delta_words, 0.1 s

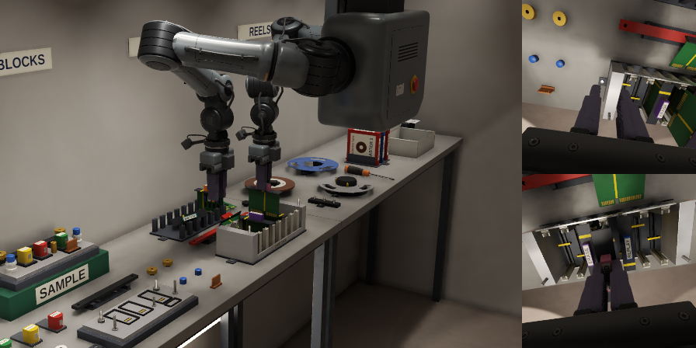R 16 599 1949, 0 100 0, 51 0 86, 11. L -110 594 1838, 0 100 0, 51 1 86, 24. Base. Camera 1626, 0 28 96, 100 -1 0

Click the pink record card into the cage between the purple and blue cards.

R down 2 close 11 L right 0 B500500500
